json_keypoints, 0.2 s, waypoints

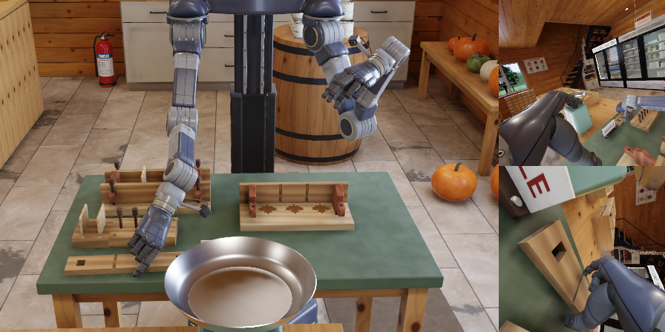R 718 -311 13, 3 -59 -81, 100 6 0, 54, tips 15 -1 124, 15 94 125, 6 44 75, -10 40 66, -22 39 59. L 485 186 346, 21 -62 -76, -79 35 -50, 96, tips 15 12 123, 24 -105 125, 7 -106 125, -10 -40 66, -22 -39 59. Base. Camera 2015 -79 895, -90 3 -43, 3 100 0
{"right": {"points": [713.7, -239.9, 109.7, 680.6, -313.0, 13.1, 754.7, -308.6, 12.9], "thumb": [15.0, -0.6, 123.9], "index": [15.3, 93.8, 124.9], "middle": [6.2, 43.5, 74.7], "ring": [-9.8, 39.8, 66.5], "little": [-21.6, 39.2, 59.1]}, "left": {"points": [459.6, 260.6, 436.7, 438.8, 206.6, 316.7, 530.4, 166.0, 375.1], "thumb": [15.3, 12.2, 122.7], "index": [23.7, -104.9, 124.6], "middle": [6.6, -105.7, 125.1], "ring": [-10.1, -40.2, 66.0], "little": [-21.7, -38.8, 59.4]}, "base": [0.0, 0.0, 0.000]}

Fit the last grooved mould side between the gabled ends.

{"right": {"points": [713.8, -240.0, 109.7, 689.9, -312.4, 13.0, 745.4, -309.2, 12.9], "thumb": [15.0, 13.4, 123.9], "index": [15.3, 79.8, 124.9], "middle": [6.2, 43.5, 74.8], "ring": [-9.8, 39.8, 66.6], "little": [-21.5, 39.2, 59.1]}, "left": {"points": [459.7, 260.6, 436.7, 446.9, 203.0, 321.8, 522.5, 169.5, 369.9], "thumb": [15.3, -5.8, 124.7], "index": [23.7, -92.9, 125.6], "middle": [6.6, -93.7, 125.1], "ring": [-10.2, -40.2, 65.8], "little": [-21.4, -38.8, 59.4]}, "base": [-0.3, -0.2, 0.000]}
